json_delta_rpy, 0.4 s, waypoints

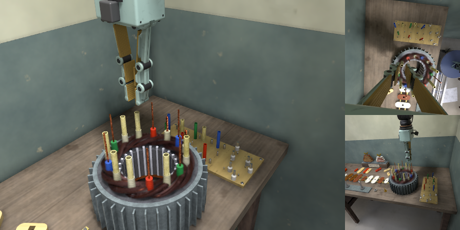R 904 -97 257, 1 0 -100, -100 3 -1, 21. Camera 467 335 565, 52 -67 -52, -79 -61 -1

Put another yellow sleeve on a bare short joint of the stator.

{"arm": {"position": {"x": -9.4, "y": -47.2, "z": 23.2}, "rotation": {"roll": 0.3, "pitch": 0.3, "yaw": 16.8}}}
